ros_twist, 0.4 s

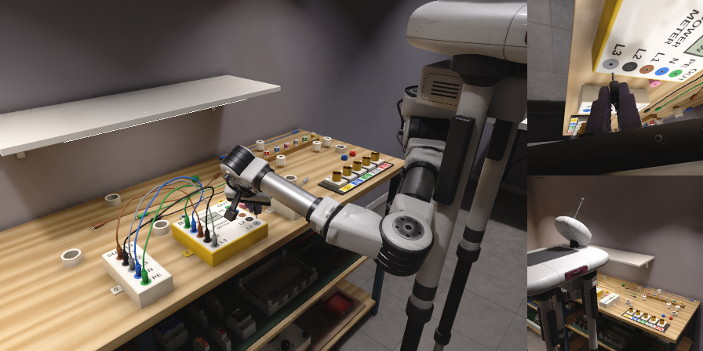R 534 297 99, 30 -49 -82, 85 52 0, 11. Base. Camera -97 882 611, 64 -63 -43, -70 -71 0

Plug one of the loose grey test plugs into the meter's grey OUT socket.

twist: {linear: {x: -0.002, y: 0.002, z: -0.012}, angular: {x: 0.00, y: 0.00, z: 0.00}}
gripper: {position: 0.000}
cmd_vel: {linear: {x: 0.000, y: 0.000}, angular: {z: 0.000}}
